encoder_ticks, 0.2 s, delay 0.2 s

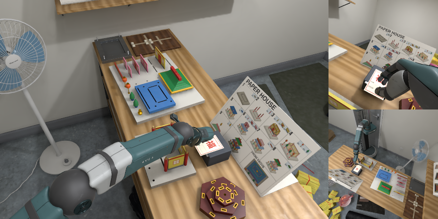R joints 52 64 45 29 30, 578 -625 147, 34 6 -94, 24 -97 3, 16, tips 15 32 124, 23 62 125, 7 63 125. Torso joints 611. Base. Camera 0 -438 928, 70 -5 -72, -6 -100 1
2644,2773,2556,2376,2392,16,15,32,124,23,62,125,7,63,125,611,0,0,2048

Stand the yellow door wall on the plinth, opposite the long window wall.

2644,2776,2552,2378,2393,16,15,32,124,23,62,125,7,63,125,611,69,0,2057
